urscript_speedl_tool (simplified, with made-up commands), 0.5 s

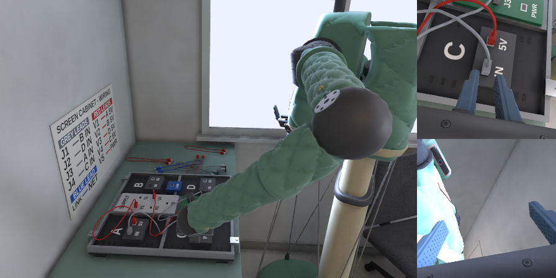R 399 485 1448, -40 -86 -32, -78 14 60, 110. L -31 704 792, 4 77 64, 100 0 -5, 21. Base. Camera 1664, 0 41 91, 100 -1 0

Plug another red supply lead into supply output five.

right: speedl(in_tool([0.001, -0.003, 0.000, 0.00, 0.00, 0.00]), a=5)
right: rq_move(0)
left: speedl(in_tool([0.084, -0.005, -0.113, -0.05, -0.01, 0.33]), a=5)
left: rq_move(206)
set_base([0.000, 0.000, 0.000])
